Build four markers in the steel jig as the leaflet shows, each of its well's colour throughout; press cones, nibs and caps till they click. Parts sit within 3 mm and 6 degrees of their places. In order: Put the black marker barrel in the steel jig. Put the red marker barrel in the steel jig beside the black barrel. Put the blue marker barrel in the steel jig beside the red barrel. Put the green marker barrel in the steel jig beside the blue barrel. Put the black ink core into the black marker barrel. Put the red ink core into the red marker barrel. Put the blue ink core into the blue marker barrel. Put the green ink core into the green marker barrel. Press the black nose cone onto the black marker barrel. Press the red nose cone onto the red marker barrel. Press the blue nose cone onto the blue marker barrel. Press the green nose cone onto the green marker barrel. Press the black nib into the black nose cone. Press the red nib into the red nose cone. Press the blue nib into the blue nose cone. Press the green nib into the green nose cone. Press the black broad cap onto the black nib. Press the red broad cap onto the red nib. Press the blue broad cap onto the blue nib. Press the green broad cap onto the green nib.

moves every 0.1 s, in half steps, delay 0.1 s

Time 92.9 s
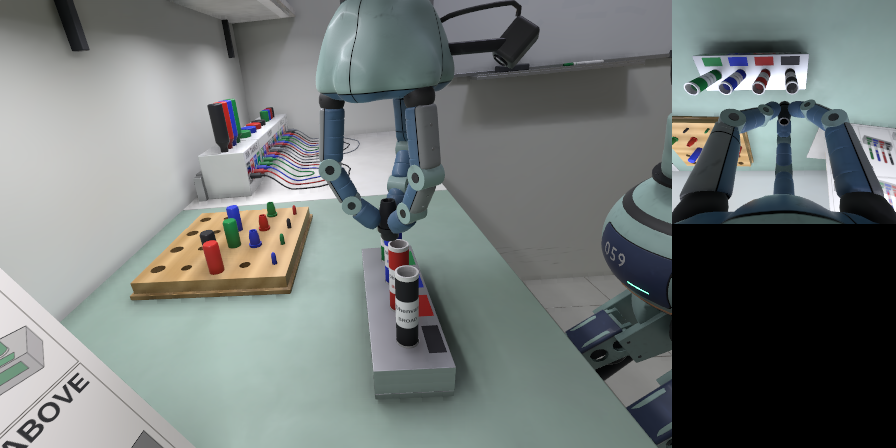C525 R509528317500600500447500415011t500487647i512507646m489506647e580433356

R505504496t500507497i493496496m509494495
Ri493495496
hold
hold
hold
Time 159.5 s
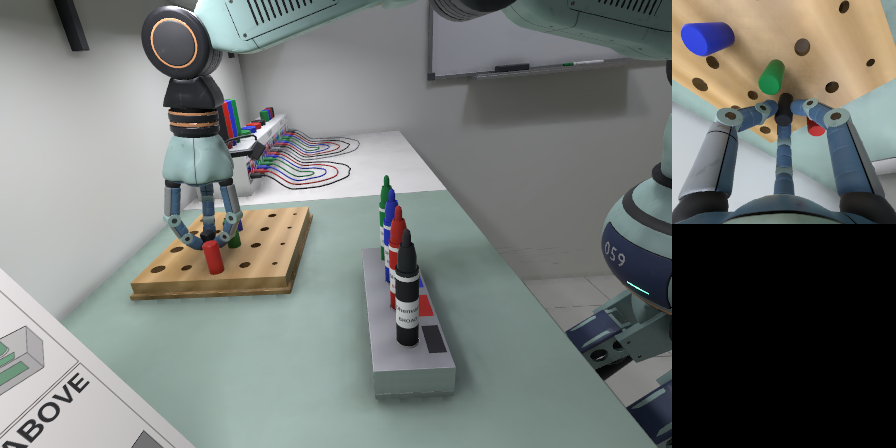C525 R448553368486599500523504403018t500483647i515509647m485509647e543480371

Rt500509496i488493494m512493494
R500490500t500509496
R502478499
R506458495500504500500m510494494
R515440486499510498500
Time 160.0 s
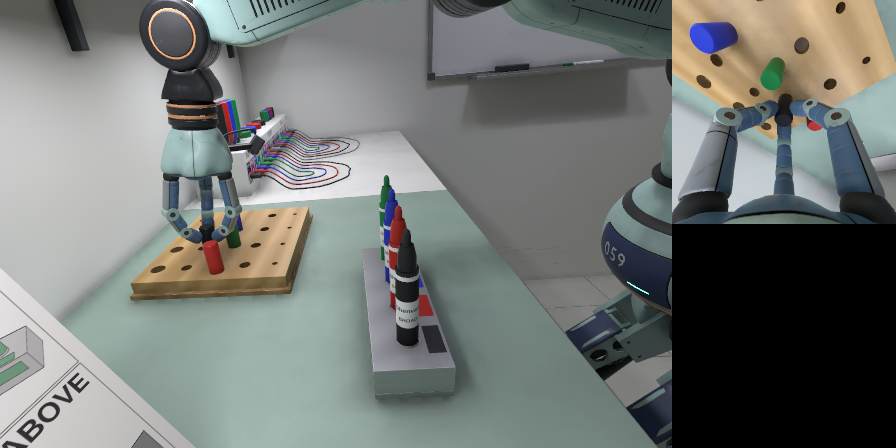C525 R448551368486599500523504403016t500484647i514508646m487508646e543479371

R534430470499518498500
R553430454499524498500
R567438445501526497500
R571452441501528497500
R575462439499532498500
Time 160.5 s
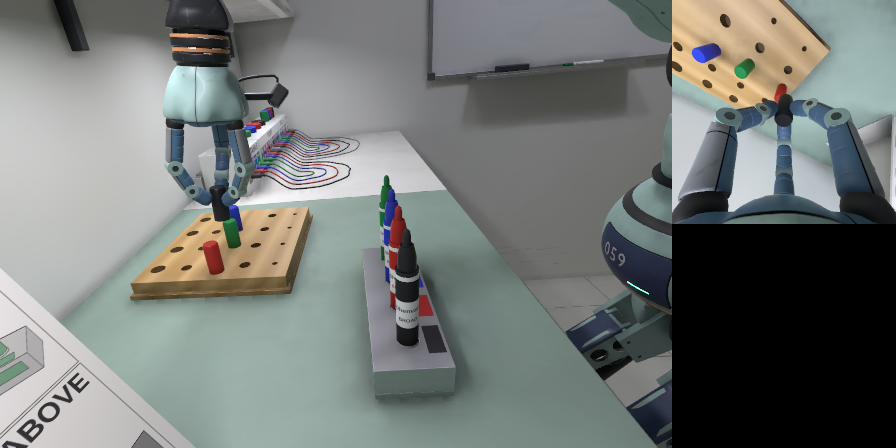C525 R461533357487599503503503400016t500484647i514508646m487508646e552459367

R578468435499534498500
R579472435500534496500
R578474433500534496500
R578476433498532496500
R580476432498530496500
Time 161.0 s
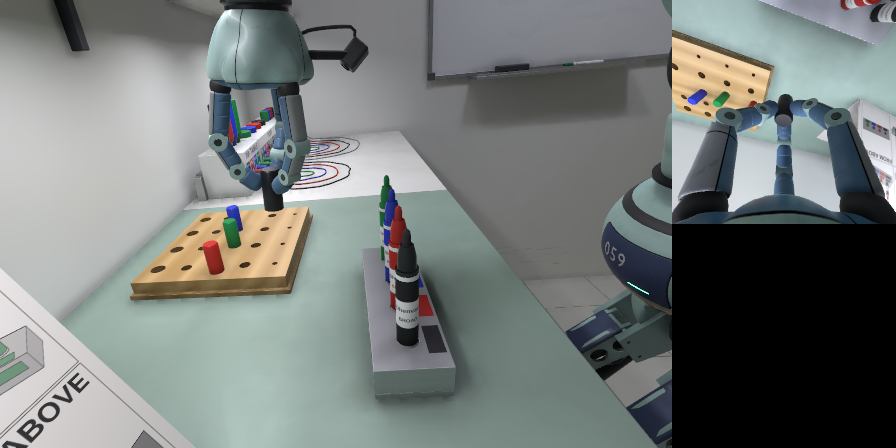C525 R482525339489599506471503404016t500484647i514508646m487508646e568442360

R581474434498528496500
R579474435501526497500
R578476435501520497500
R572478438499514498500
R557486452499508498500m509494496
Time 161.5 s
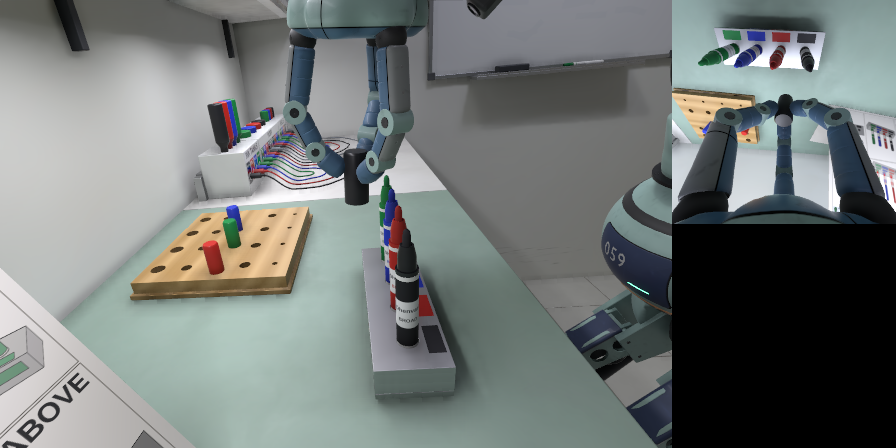C525 R504518321492599508450503414016t500484647i514508646m487508646e581432357

R538496468
R518504482
R506506495
hold
hold
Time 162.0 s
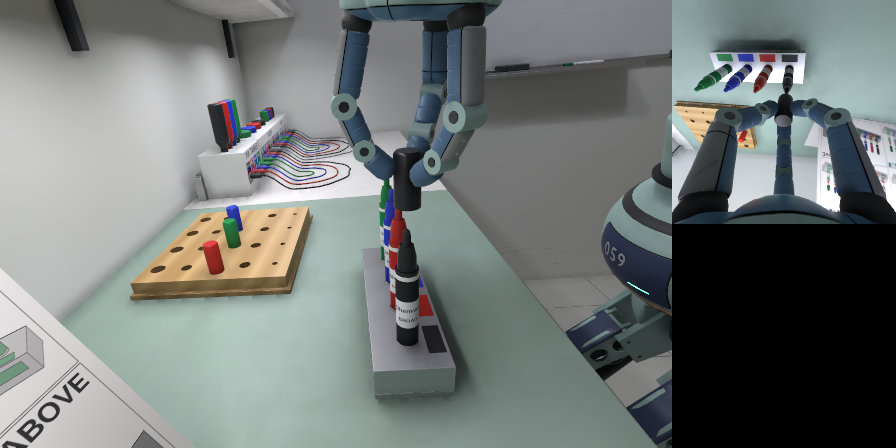C525 R512518315493599508448503415016t500484647i514508646m486508647e585430355

hold
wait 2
R500514500
R500526500
R498528501
R500526500
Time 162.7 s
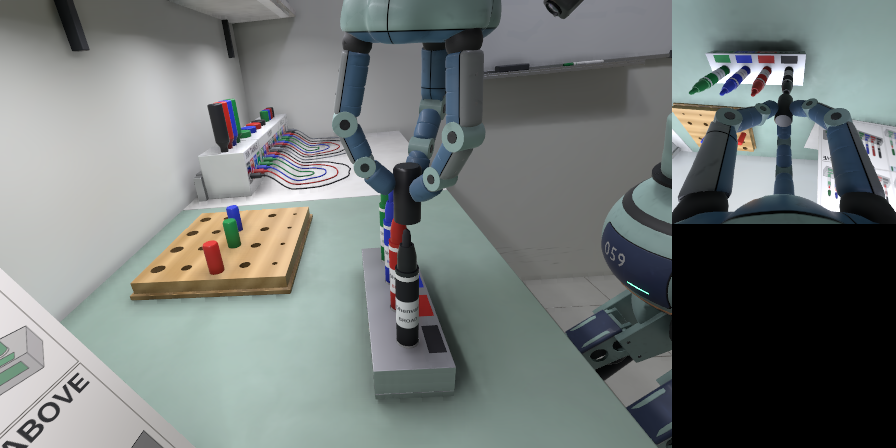C525 R511521315493599507448503415016t500484647i514508646m486508647e584430355

R500528500
R500530500
R500530500
R500528500
R500526500
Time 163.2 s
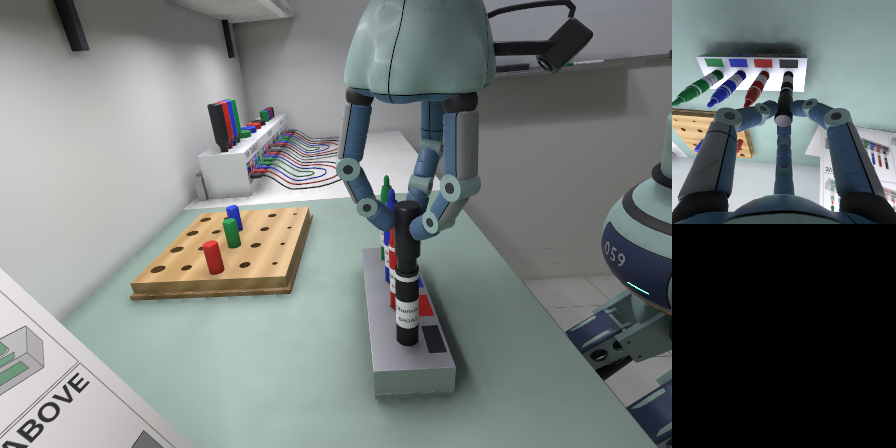C525 R511529315493599508448503415016t500484647i514508646m486508647e582432354

R500522500
R500518500
R501518502
R501516502
hold
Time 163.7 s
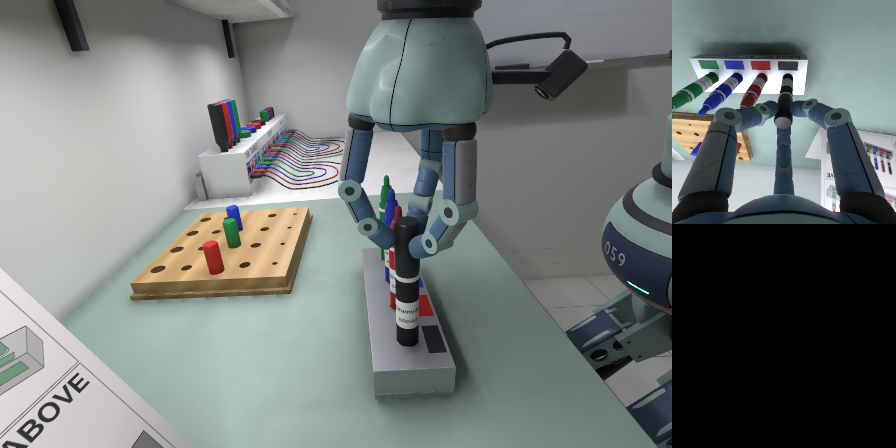C525 R511532315493599507448502415016t500484646i514508646m486508646e581433353

R500506500
R500500500
R500500500
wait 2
R500500500t500504498i495497497m506497497
Rt500500499i499500500m501500500
Rt500498500i502501500m498501500
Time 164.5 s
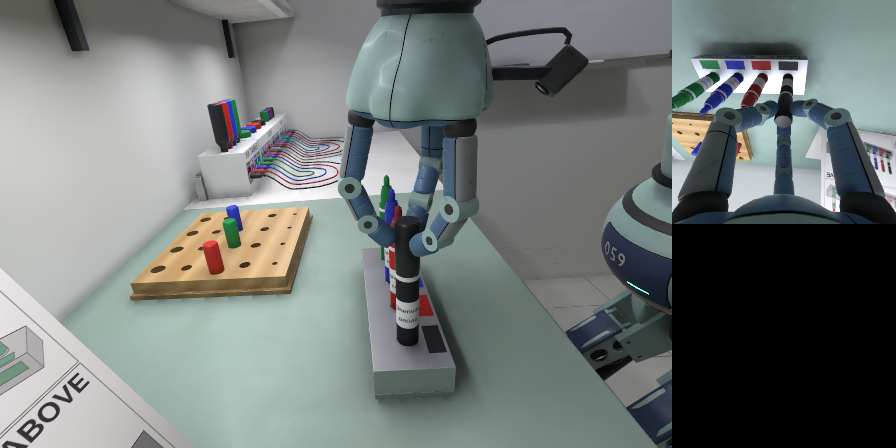C525 R511532315493599507448503415017t500484646i514508646m486508647e581433353

Rt500496500i503502500m496502500
R500498500t500491500i508504500m492505500
R498492501i507504500
R496472502t500495500m495503500
R490452507t500499500i502501500
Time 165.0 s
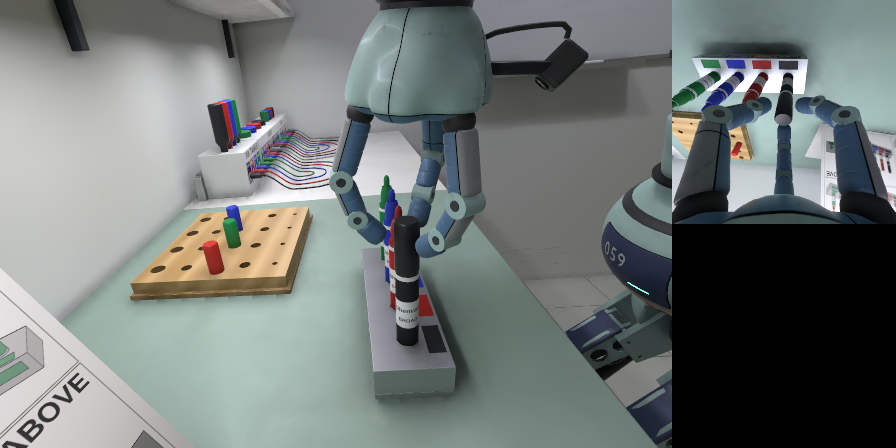C525 R511530315493599507448503415034t500474646i521512646m479513647e582433353

R469448524497500499500
R448460539
R432492549497500499500
R425522552
R424536555496500502500
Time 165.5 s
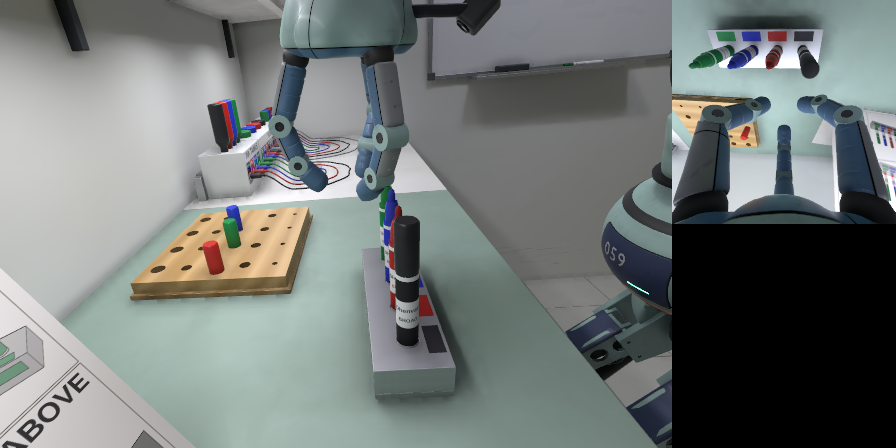C525 R501522323494600505448501415036t500474646i522513646m477513647e579434356

R423540557496500502500
R425540557496500502500
R426538554
R424538555498500501500
R424538555496500502500
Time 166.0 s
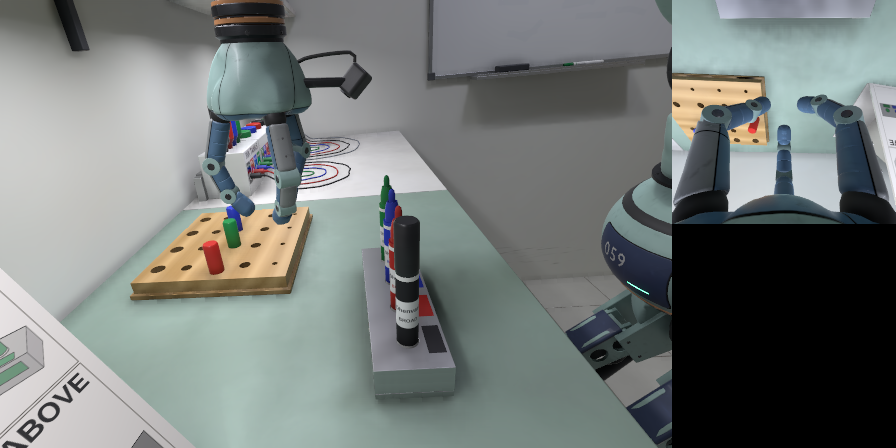C525 R478533339494600503448499415036t500474646i522513646m477513647e564446359

R424540555
R426540554498500501500
R428538553
R434534548499502503500
R450530535
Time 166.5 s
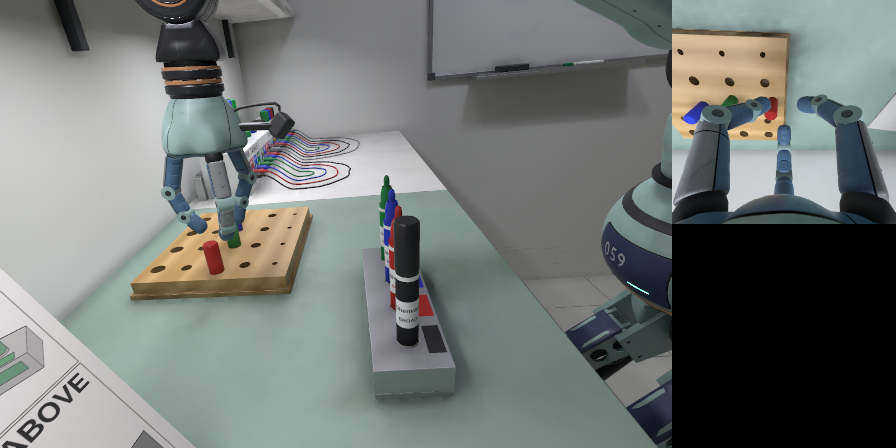C525 R458543354494600500448497415036t500474646i522513646m477513647e549467364

R467526523
R485518510
R495510503
hold
hold
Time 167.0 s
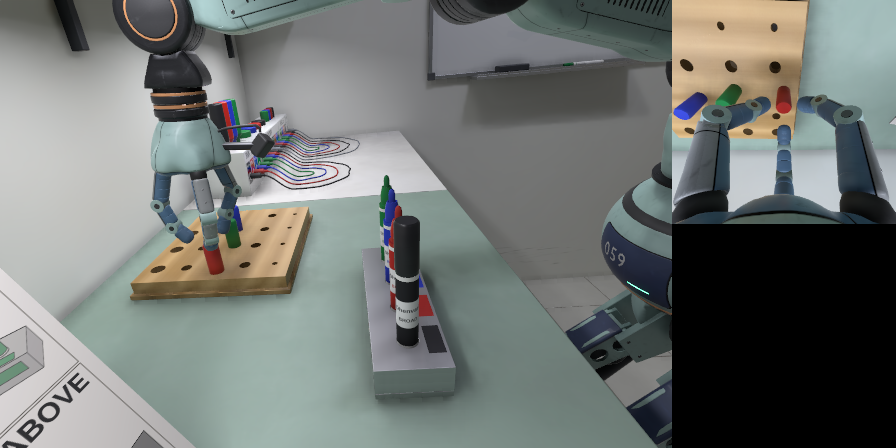C525 R452548358493600500447496415036t500474646i522513646m477513647e543481366

hold
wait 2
R500514500t500505500i496498500m505497500
R500526500
R500528500t500505500i496498500
R501520502t500505500i496498500m505497500
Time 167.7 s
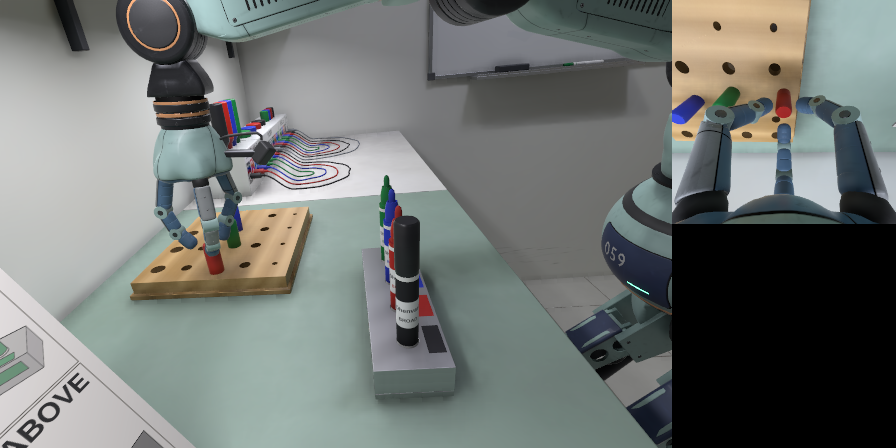C525 R452551358493600500447496415030t500478646i520512647m480512647e542481366

R500510500t500505500i496498500m505497500
R500504500t500505500i496497500m505497500
Rt500505500i496497500m505497500
Rt500501500i500499500m501499499
R500500500t500503498i495497497m505497496
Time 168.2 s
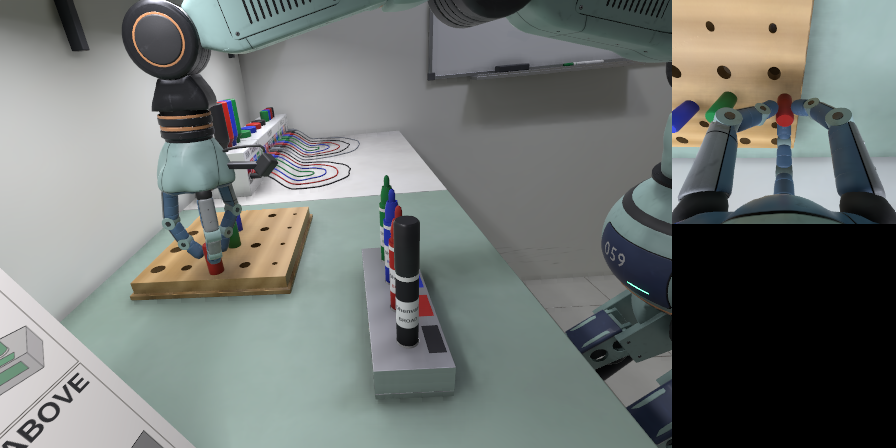C525 R452554358493600500447496415018t500484647i516509647m486509647e542482366

R500498500t500506496i491495495m510494494
R500490500t500509496i489494494m512493494
R504480498500498500500m511494495
R520470490
R537464480499498498500
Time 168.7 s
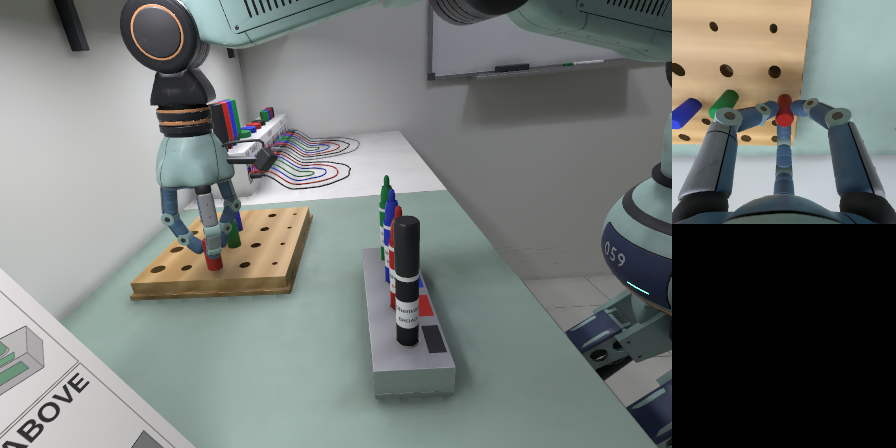C525 R452552358493600500448496415016t500485646i515508646m487508646e543480366

R557458470499496498500
R573456462500494500500
R581452461502492499500
R581454461501492497500
R578456460500492496500
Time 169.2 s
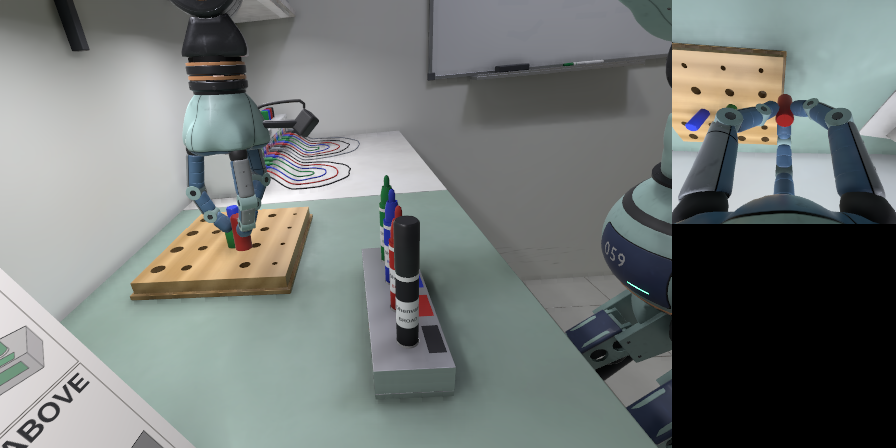C525 R466542351493600500451496413016t500485646i515509646m487508646e555455364

R578456460498490496500
R578454460499490498500
R580454459501492497500
R580454459500492496500
R578454460500492496500
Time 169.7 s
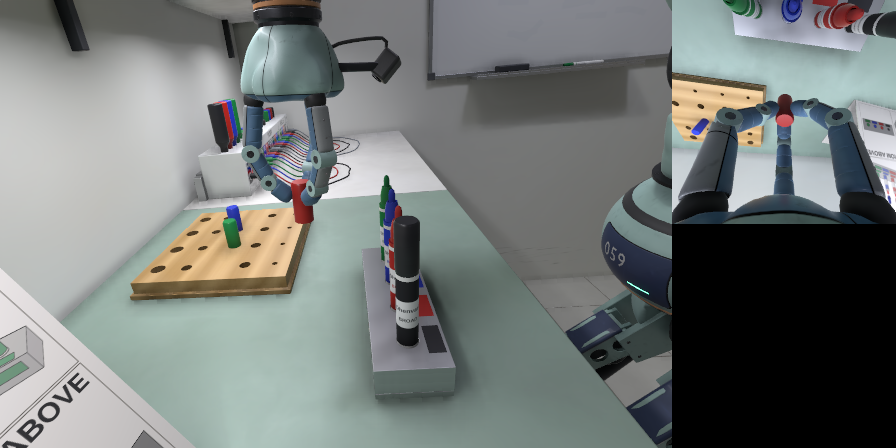C525 R490528339494600499459497409016t500485646i515509646m487508646e573437362

R575456461
R569462464499496498500
R553474472
R535488481
R517498489
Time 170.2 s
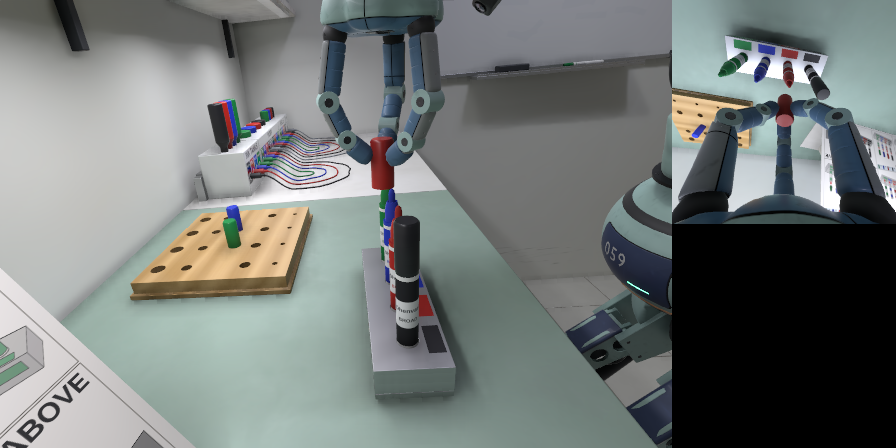C525 R510518329495600499463497407016t500485646i515509646m487508646e588427363

R505502496
hold
hold
hold
hold
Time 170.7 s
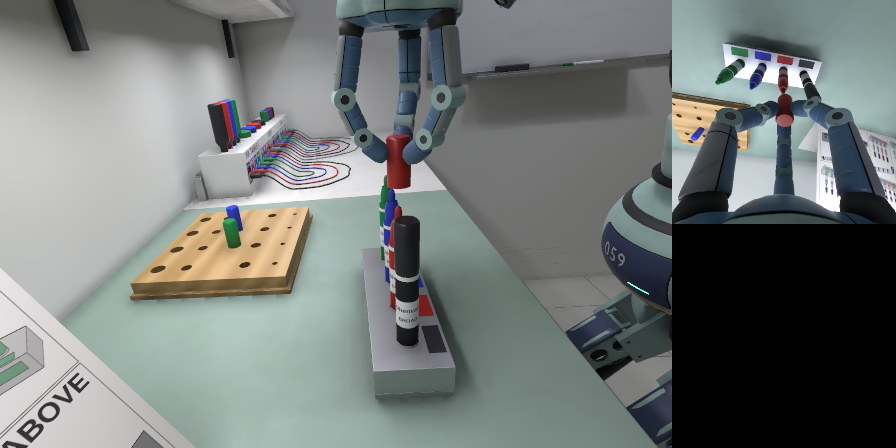C525 R512518327495600499463497407016t500485646i515509646m487508646e589426363

hold
R499516503503500501500
R499528503504500500500
R501530502
R500526500502500499500
R500526500
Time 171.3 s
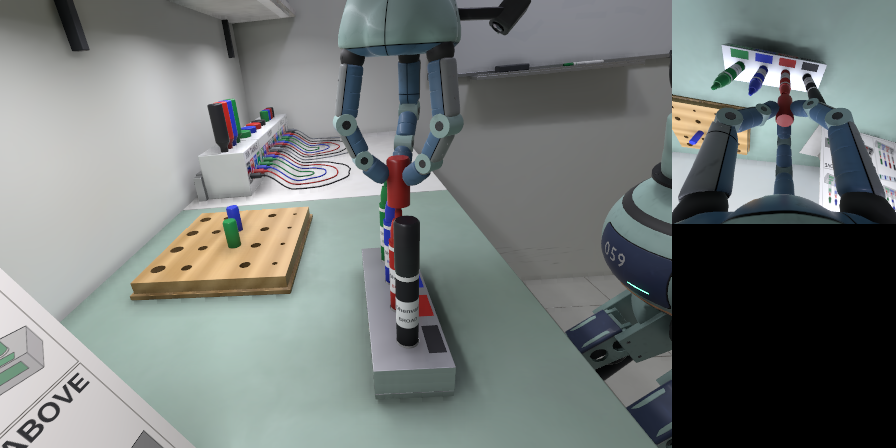C525 R512522328496600501463499407016t500485646i515509646m487508646e587427362

R500530500
R500530500
R500530500
R500524500
R501522502
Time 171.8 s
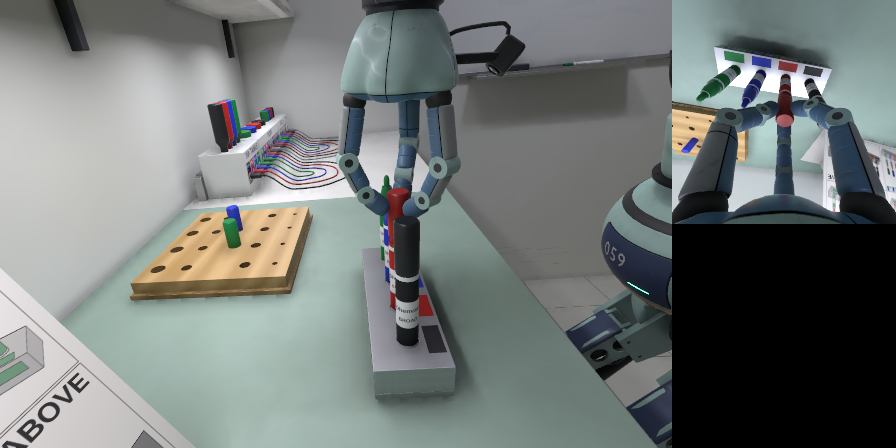C525 R512531328496600501463500407016t500485646i515509646m487508646e584429361

R501518502
R502518499
hold
hold
R500506500
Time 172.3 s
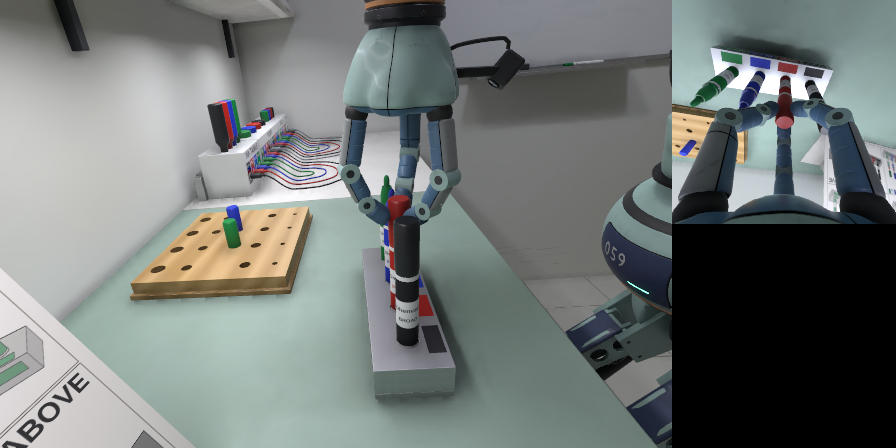C525 R512533328495600501463499407015t500485646i514508645m487508646e583430360

R500500500
R500500500
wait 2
R500500500t500504498i495497498m505497498
Rt500501500i499500500m501500500
Rt500498500i502501500m498501500
R500500500t500496500i503502500m497502500
Rt500490500i508504500m492505500
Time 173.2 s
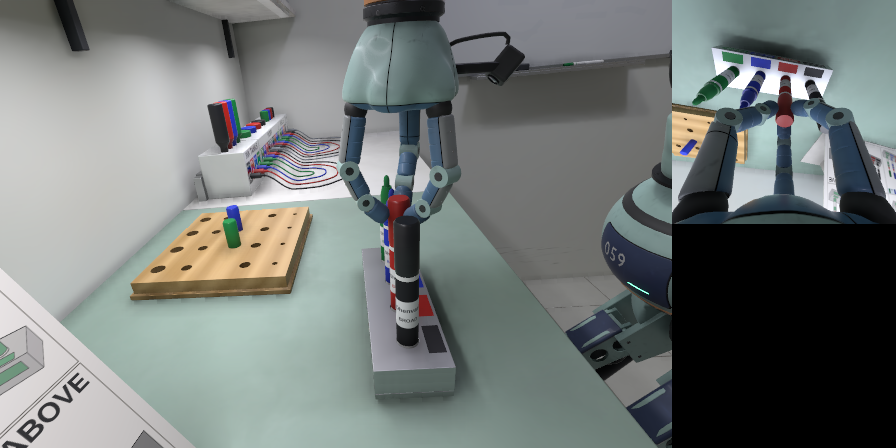C525 R512532328496600501463499407017t500484647i515509646m486508647e584429360

R499492498i508504500m492504500
R498470501i504502500m494503500
R493448508t500499500m498501500
R472446529499502503500
R451458551i500500501
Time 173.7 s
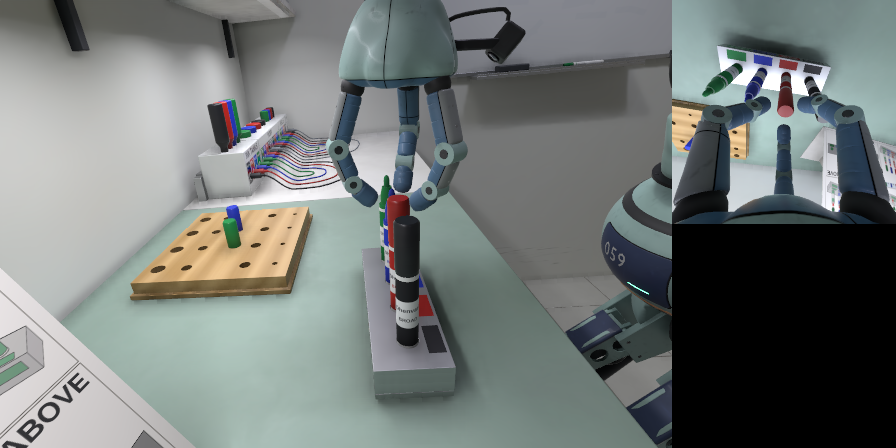C525 R511526328496600501463499407036t500474647i523513646m478513647e585428361

R439490563500502500500
R434518570501504502500
R430532572
R433534573499504503500
R433534573500504504500
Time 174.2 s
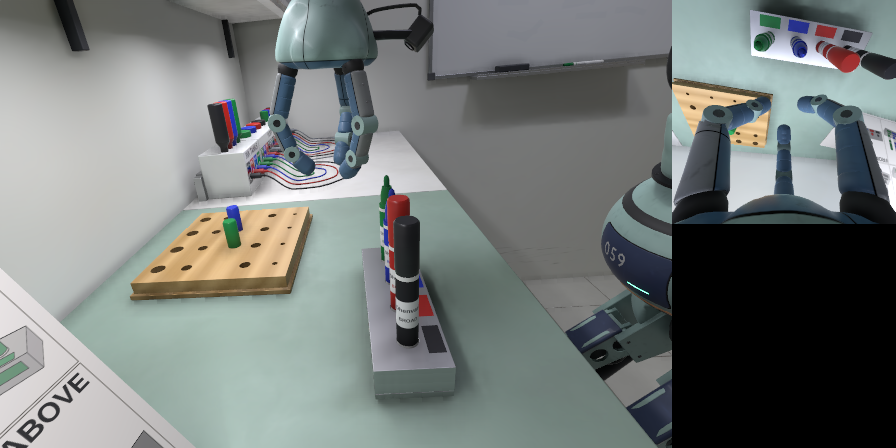C525 R495524345494600501461498408036t500474647i523513647m478513647e578433365

R434532570500504504500
R434532570
R432534571502504504500
R432534571500504504500
R434534570500504504500
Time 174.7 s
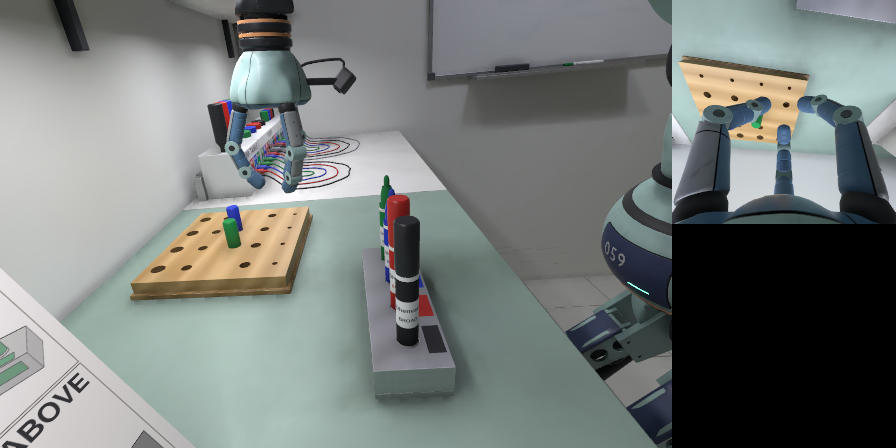C525 R478532363493600500458497409036t500474647i523513647m478513647e563445371

R433534573
R434534570
R435534567499502503500
R438532564
R453528550
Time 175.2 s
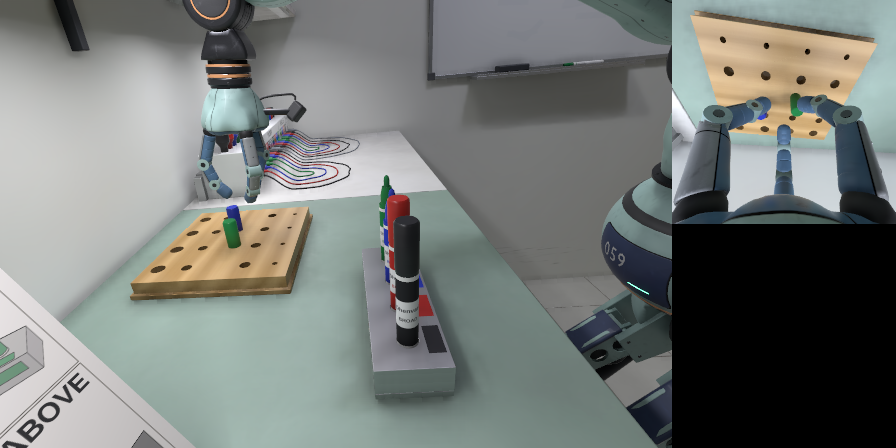C525 R458542385491600500456496410036t500474647i523513647m478513647e549464379

R470524530
R486516516
R495508504
R499502498501500502500
hold
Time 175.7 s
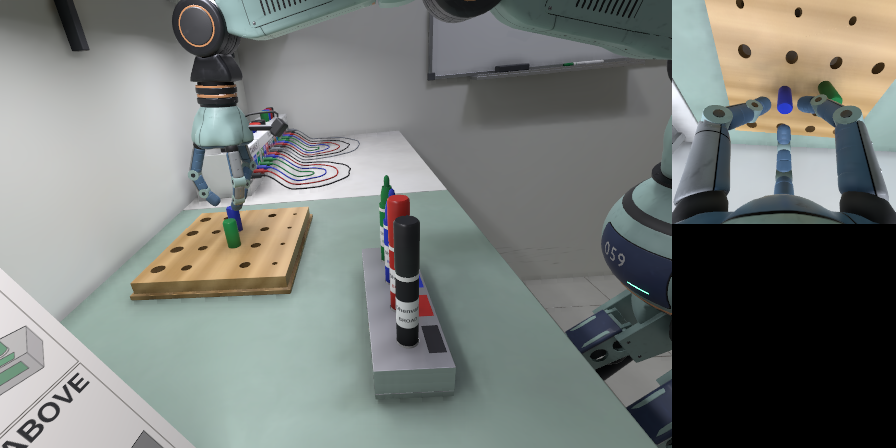C525 R451548393490600500456496411036t500474647i523513647m478513647e543479383

hold
hold
hold
R500514500t500505500i495497500m505497500
R498528501
R498528501t500505500i495497500m505497500
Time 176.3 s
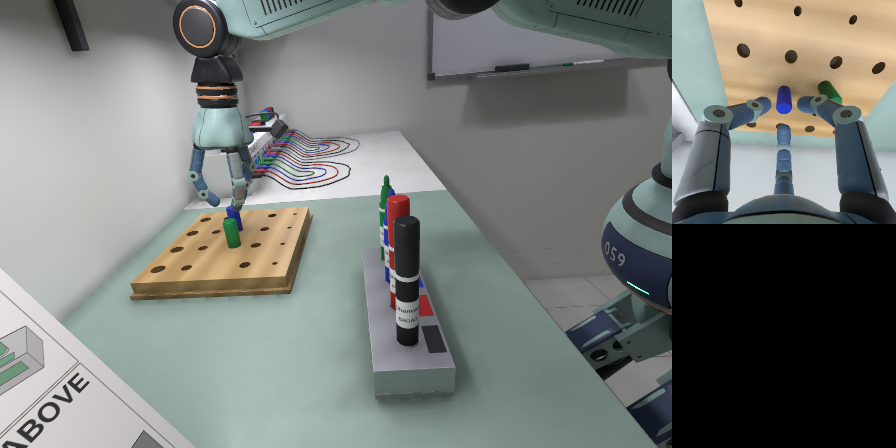C525 R451549392490599500456496411034t500476647i522513647m479512647e543479383

R500520500t500505500i495497500m505497500
R502512499t500505500i495497500m505497500
Rt500505500i495497500m505497500
Rt500505500m503499500
Rt500503498i495497497m505497497
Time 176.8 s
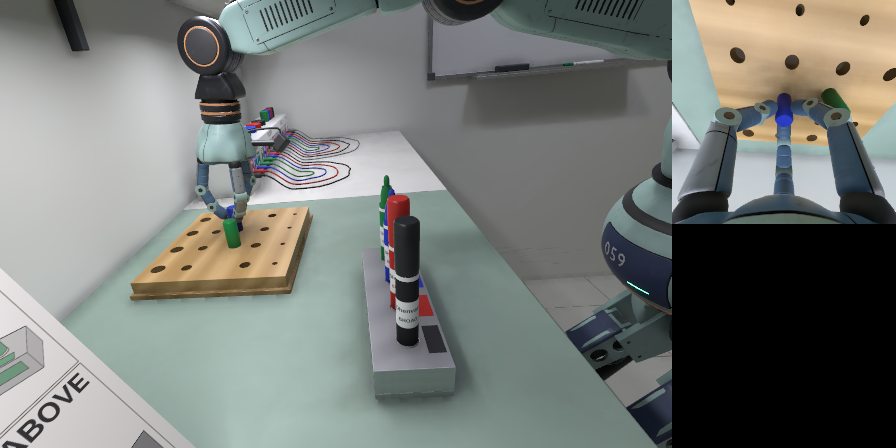C525 R451553392490599500456496411018t500483647i515509648m485508647e543480383

Rt500506496i491495494m509495494
R500498500t500508495i487493492m512492492
R500490500i488494494m511493494
R501480497m510494495
R515472486
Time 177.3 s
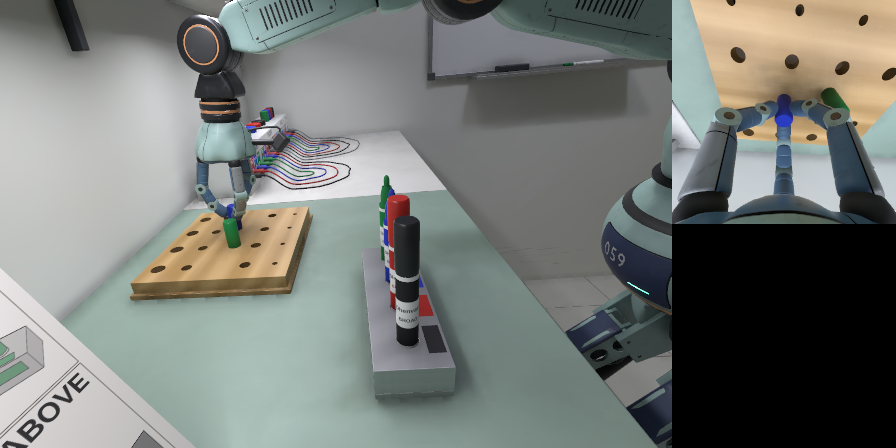C525 R451553392490599500456496410016t500484646i514508646m487507646e543480383

R535466472
R554462456500498500500
R567460445
R571460441501498497500
R571460441501496497500
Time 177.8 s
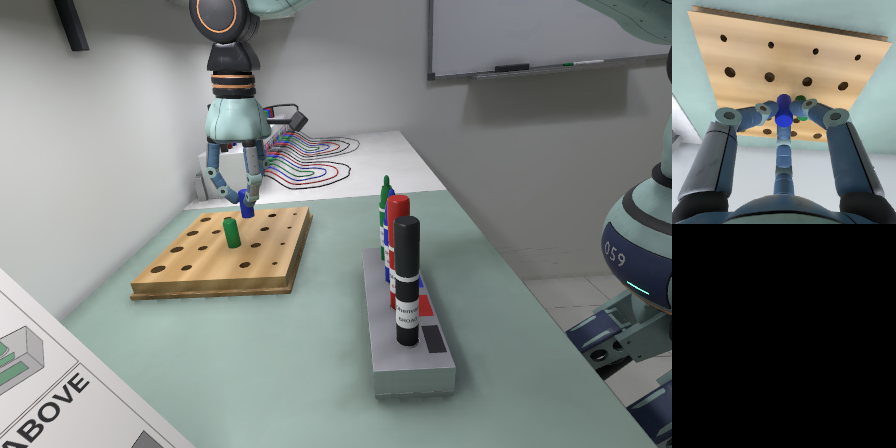C525 R460545385489599500456495410016t500484646i514508646m487508646e552459378

R570460439500496496500
R570460439498496496500
R570462439498496496500
R570460439501496497500
R570460439501496497500
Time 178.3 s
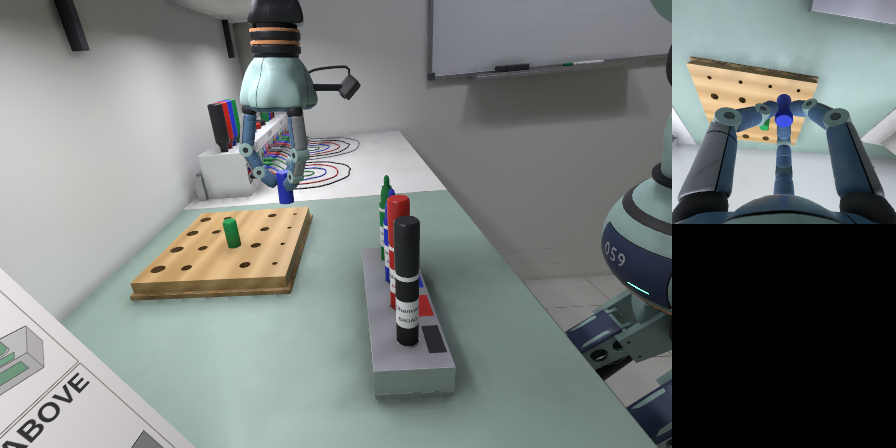C525 R481533367490600500460496409016t500484646i514508646m487508646e568440372

R570460439498496496500
R570460439
R571460441500498496500
R568464443501498497500
R560468446499498498500
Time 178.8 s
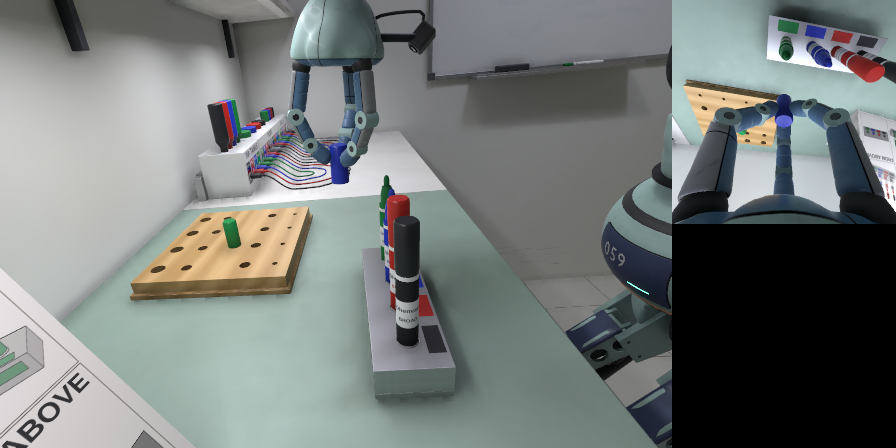C525 R499523352491600500462497408016t500484646i514508646m487508646e584428368

R548478457
R532490471
R515498486
R503502496
R500504500
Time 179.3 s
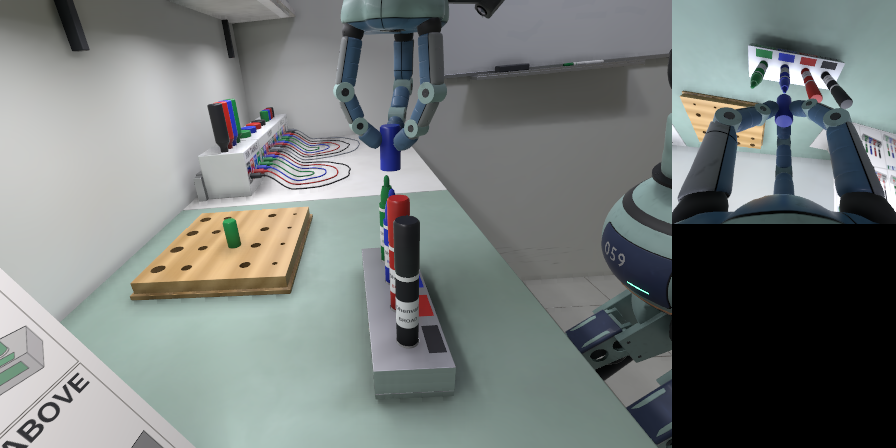C525 R512517340492600500463497407016t500484646i514508646m487508646e593424367

hold
R500500500
hold
hold
R500514500
R500526500501500497500
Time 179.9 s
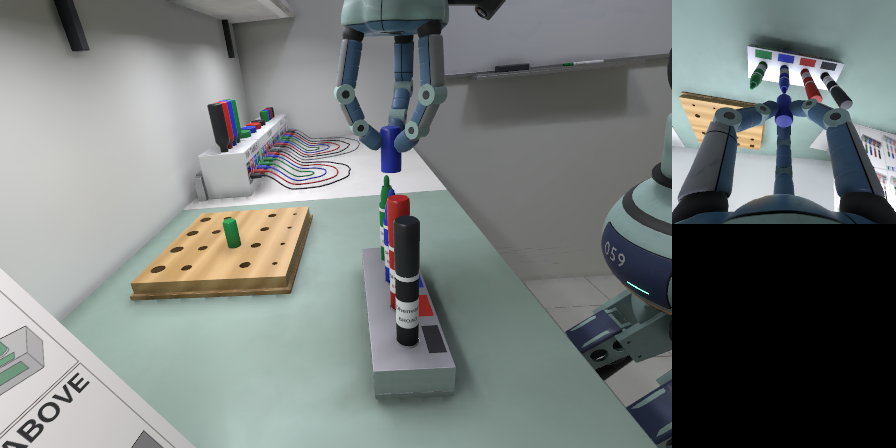C525 R512518340493600500463497407016t500484646i514508646m487508646e593424367

R500528500
R500526500
R500526500
R500530500
R500532500
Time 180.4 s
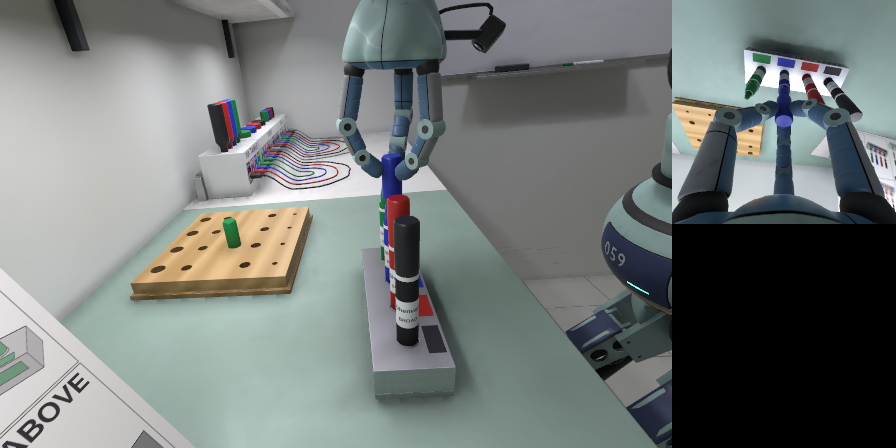C525 R512526340494600500463498407016t500484646i514508646m487508646e590425366

R500530500
R500526500
R500522500
R501518502
R501518502
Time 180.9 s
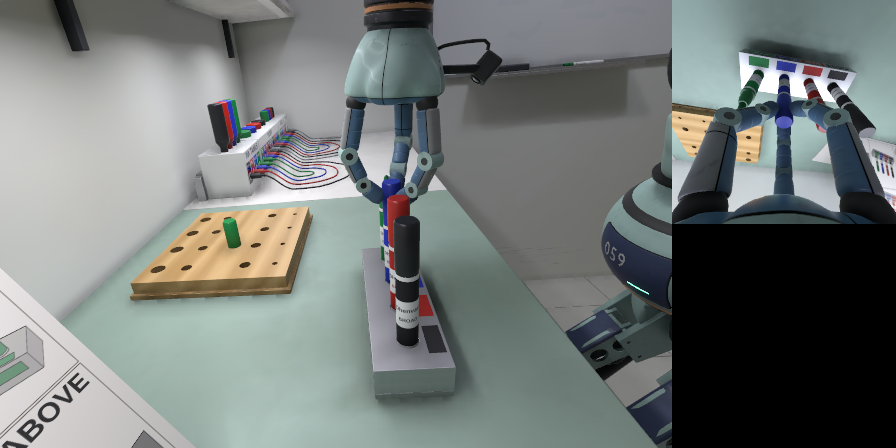C525 R512532340494600500463498407015t500484646i514508646m486508646e587427365

hold
Ri490493495
R502506499
R502498499
R500498500
hold
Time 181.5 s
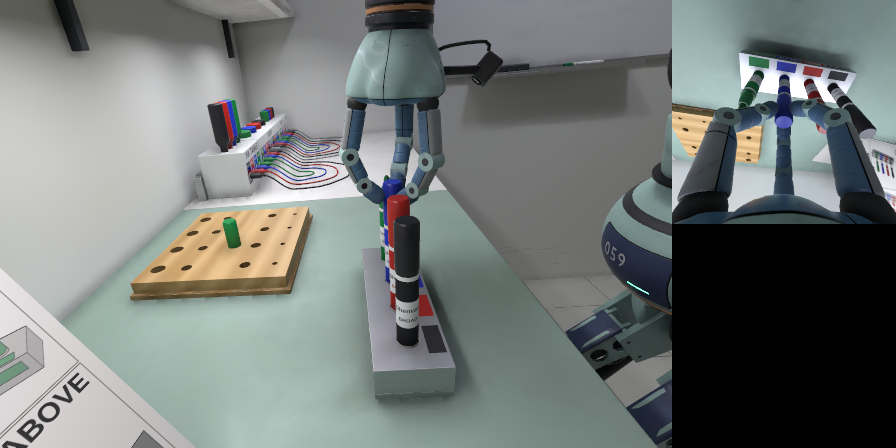C525 R512532340494600500463498407015t500484646i514508646m486508646e587427365

hold
Rt500506497i492495496m508495496
R500500500t500502499i497498499m503498499
Rt500499500i501501500m499501500
Rt500497500i503502500m497502500
R499498498t500495500i504503500m496503500
R497492499t500491500i508505500m492505500
R496472502t500494500i506504500m494504500
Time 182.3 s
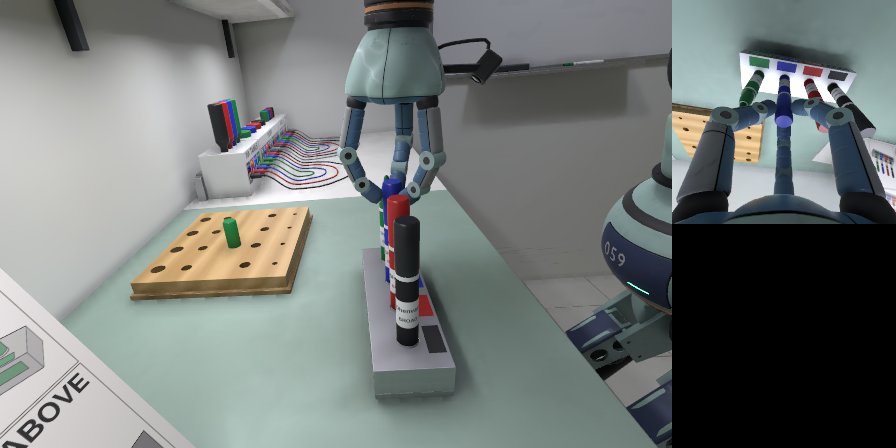C525 R512532340494600500463498407022t500481646i517509647m484509646e587427365

R490452507500502500500i504502500m496502500
R469446519500504500500
R447456533499506498500
R430488543499506498500
R423518548500506500500
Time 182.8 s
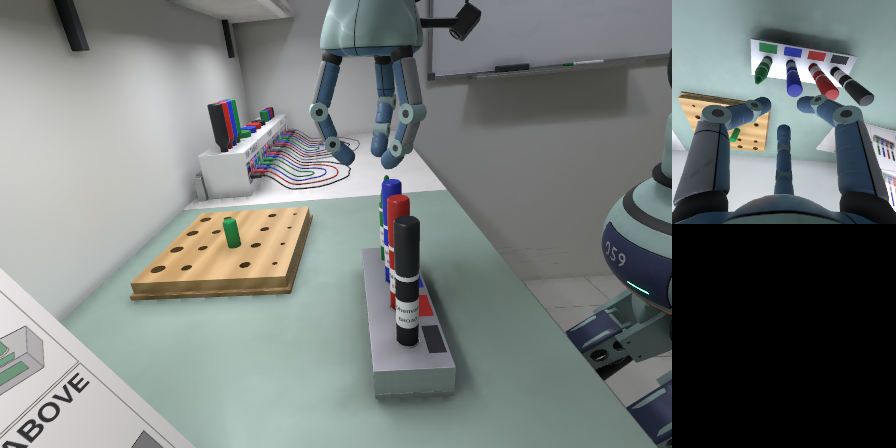C525 R506521344494600500460497408035t500475646i522513647m478513646e587427367

R422532549500508500500
R423536548500508500500
R422536549502506499500
R422536549502506499500
R422536549500508500500
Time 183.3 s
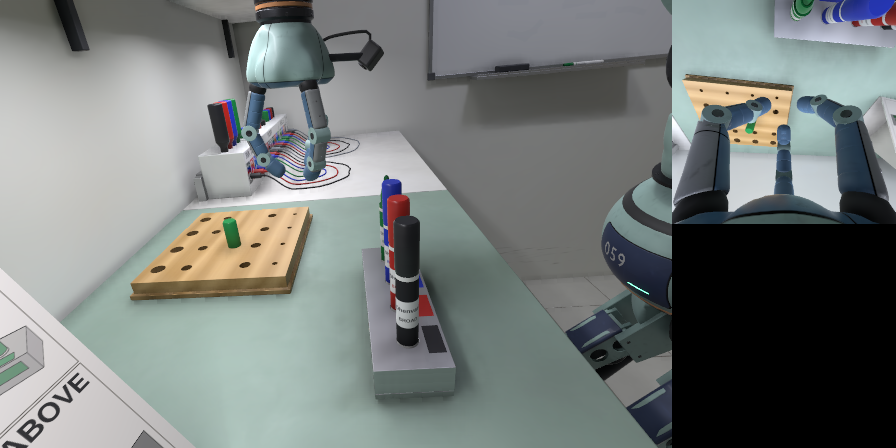C525 R484528358496600500455498411035t500475646i522513647m478513646e569440368

R422536549501508502500
R422536549501506502500
R422536549501506502500
R426540545
R437544540500504500500
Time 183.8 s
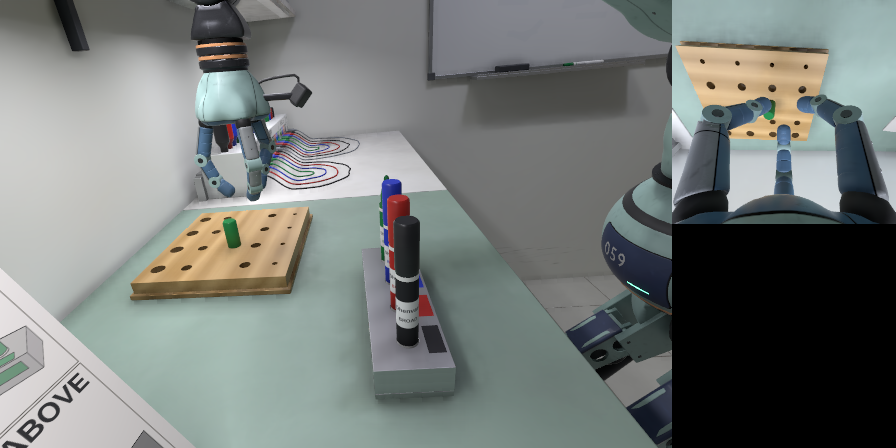C525 R463537371497600500449499414035t500475646i522513647m478513646e551462373

R459544525
R479538512
R493522504
R498510501
R499504498
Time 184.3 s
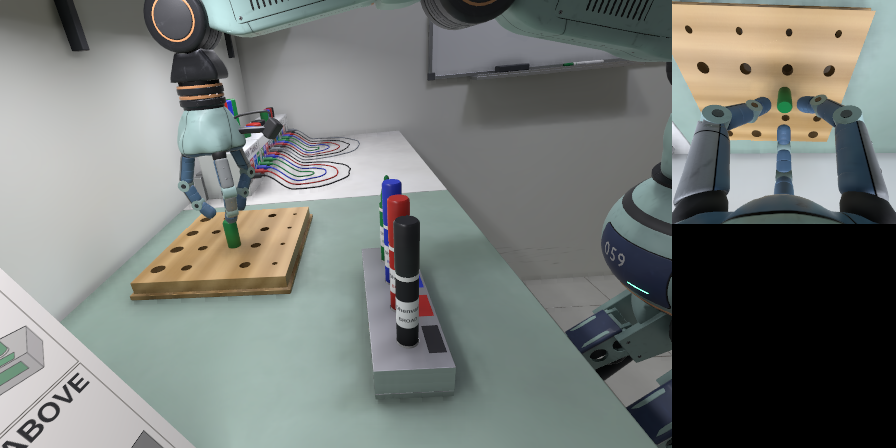C525 R453547377497600500447499415035t500475646i522513647m478513646e542482375

hold
hold
hold
hold
R500514500t500504500i495498500m504498500
R500526500499500503500
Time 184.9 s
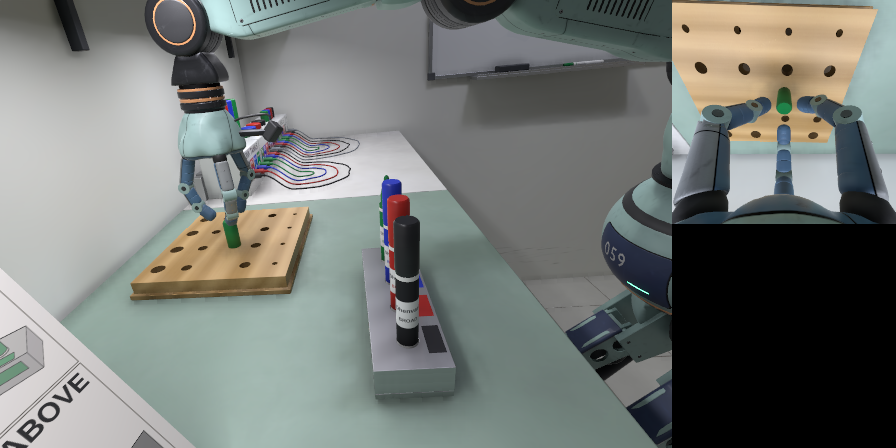C525 R453548377497600500447499415035t500475646i522513647m478513646e542482375

R500528500t500504501i495497500m504498500
R500520500t500504501i495497500m504498500
Rt500504500i496497500m504498500
Rt500506500i495497500m504498500
Rt500505500i495497500m504498500
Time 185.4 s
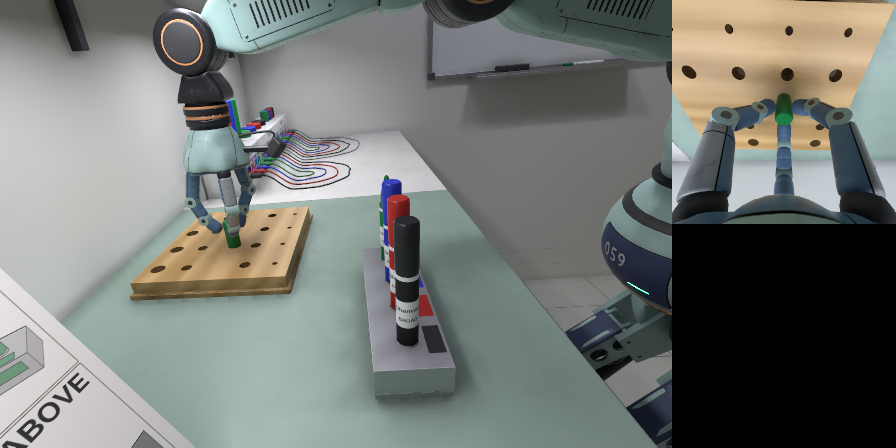C525 R453553377496600500447498415021t500481647i515509647m483510646e542481375

Rt500501500i499499500m502499500
Rt500503498i495497497m504497498
Rt500506496i491495494m508495495
R500492500t500509495i488493493m511493493
R504480498i490494494m511494494
